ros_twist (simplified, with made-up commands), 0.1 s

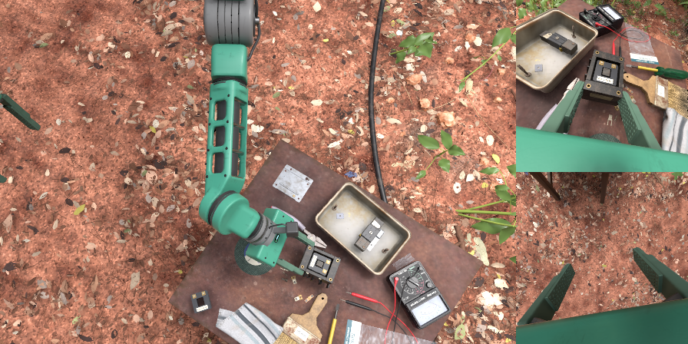R 214 -241 295, 24 14 -96, 82 -55 12, 104. L 536 238 58, 51 59 -63, 76 -65 1, 58. Base. Camera 597 112 943, -31 9 -95, 29 96 0

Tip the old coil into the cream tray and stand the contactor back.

right_twist: {linear: {x: 0.000, y: 0.000, z: 0.000}, angular: {x: 0.00, y: 0.00, z: 0.00}}
right_gripper: {position: 0.104}
left_twist: {linear: {x: -0.030, y: 0.084, z: 0.107}, angular: {x: -0.66, y: -0.61, z: 0.31}}
left_gripper: {position: 0.048}
cmd_vel: {linear: {x: 0.000, y: 0.000}, angular: {z: 0.00}}
